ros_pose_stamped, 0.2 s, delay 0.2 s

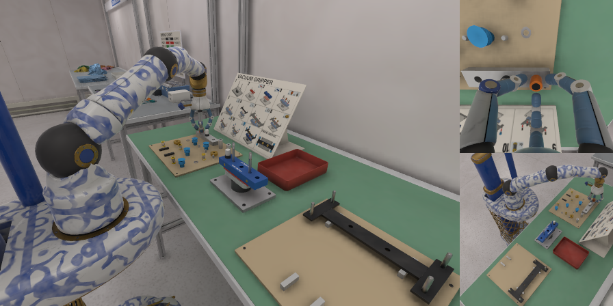R 552 385 897, 0 -1 -100, 50 87 -1, 35, tips 0 -26 147, 22 13 146, -22 13 146. Base. Camera 92 -544 1269, 49 75 -44, 83 -56 -1
pose: {position: {x: 0.5515, y: 0.3853, z: 0.8967}, orientation: {x: -0.259, y: -0.966, z: 0.005, w: 0.000}}
gripper: {position: 0.0354}
thumb: {thumb_x: 0.0000, thumb_y: -0.0260, thumb_z: 0.1465}
index: {index_x: 0.0221, index_y: 0.0126, index_z: 0.1462}
middle: {middle_x: -0.0222, middle_y: 0.0127, middle_z: 0.1463}
base: {forward: 0.0000, left: 0.0000, turn_left: 0.000}

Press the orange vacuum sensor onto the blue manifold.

pose: {position: {x: 0.5516, y: 0.3860, z: 0.8918}, orientation: {x: -0.259, y: -0.966, z: 0.004, w: 0.000}}
gripper: {position: 0.0250}
thumb: {thumb_x: 0.0000, thumb_y: -0.0193, thumb_z: 0.1465}
index: {index_x: 0.0177, index_y: 0.0102, index_z: 0.1462}
middle: {middle_x: -0.0182, middle_y: 0.0107, middle_z: 0.1463}
base: {forward: 0.0001, left: 0.0000, turn_left: 0.000}
